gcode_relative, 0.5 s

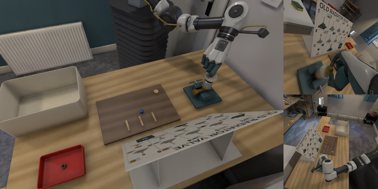R 621 -296 152, 0 -3 -100, 10 -99 3, 9, tips 10 29 107, 19 62 108, 6 44 63, -10 41 57, -22 41 52. Base. Camera 696 -821 584, -41 46 -79, 76 66 -1

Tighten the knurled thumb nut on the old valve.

G91 G1 X-1.1 Y-0.3 Z-0.1 A0.2 B-0.1 C-12.3 S0.0
M100 (thumb) 2.4 1.0 -0.6
M100 (ring) -0.9 0.7 -0.8
